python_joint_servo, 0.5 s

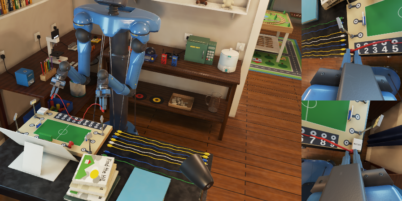R joints 4 -2 141 -12 -110 -35, 444 -284 165, 47 -22 -85, 31 -87 40, 12. L joints -32 5 133 -32 -111 -7, 464 106 173, 55 23 -80, -23 -88 -41, 12. Torso joints 597. Base. Camera 1941 767 1306, -82 -19 -55, -27 96 8
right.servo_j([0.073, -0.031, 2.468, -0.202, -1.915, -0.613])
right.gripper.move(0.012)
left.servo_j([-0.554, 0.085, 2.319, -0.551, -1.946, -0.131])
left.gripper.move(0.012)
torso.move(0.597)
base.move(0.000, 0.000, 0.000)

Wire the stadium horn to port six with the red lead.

right.servo_j([0.265, -0.052, 2.457, 0.032, -1.877, -0.441])
right.gripper.move(0.000)
left.servo_j([-0.597, 0.326, 1.999, -0.472, -1.925, 0.279])
left.gripper.move(0.000)
